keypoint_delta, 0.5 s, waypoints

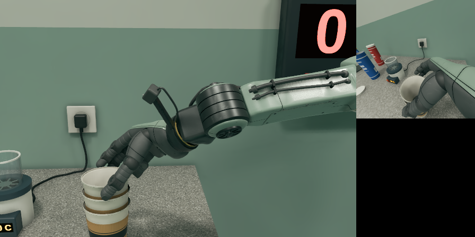R -129 282 603, -69 70 -17, -22 2 98, 101, tips 19 -4 149, 31 116 150, 8 116 150, -13 48 79. Camera 447, 0 27 96, 100 -1 0

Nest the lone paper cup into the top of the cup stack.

R524445506502499489497500509t500495500i500505500m500505500r500500500
